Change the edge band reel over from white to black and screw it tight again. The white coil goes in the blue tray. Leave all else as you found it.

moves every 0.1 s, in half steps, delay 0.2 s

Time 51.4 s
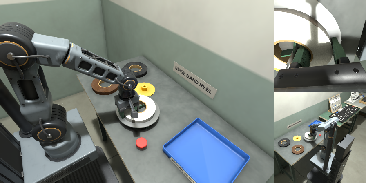C542 R488636364500600500414500449050e420543340

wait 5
R500478500
R500456500
R502432501
R503422499
R510420495
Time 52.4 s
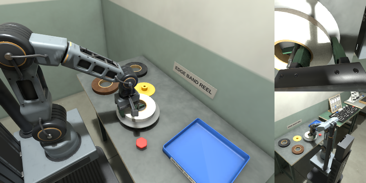C542 R488631364499600499414499449050e417543339

R522430483
R549458464
R574488446
R587506436
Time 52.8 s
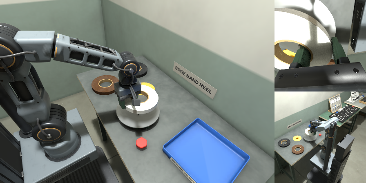C542 R491616362499600499414499449050e416543338

R591510433
R590510432
R592512432
R590512432
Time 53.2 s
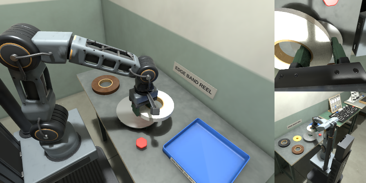C542 R511618347498600500414498449050e431544340

R591512433
R591510433
R592510432
R590510432
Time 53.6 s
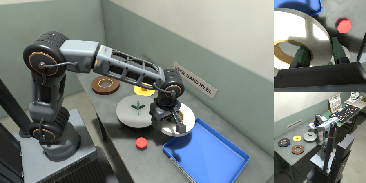C542 R528620334498600499414498449050e449550337

R588514434
R586524438
R578536444
R550544463
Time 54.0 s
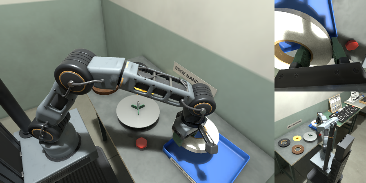C542 R546623321499600499414498449050e466562332

R525542482
R509526496
hold
hold
